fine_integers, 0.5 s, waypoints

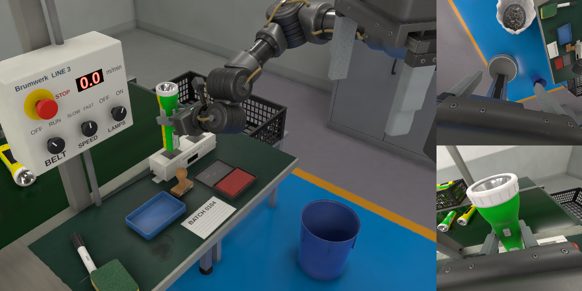R 543 -607 170, 56 -75 -35, -81 -59 0, 41. L 386 -26 528, 0 0 -100, 0 -100 0, 110. Camera 626 302 731, -19 -79 -59, -97 23 0
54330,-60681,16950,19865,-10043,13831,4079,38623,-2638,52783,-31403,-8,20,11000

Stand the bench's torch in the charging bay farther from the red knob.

54471,-60585,16429,19888,-10032,13837,3100,38594,-2603,52793,-31407,-10,14,11000
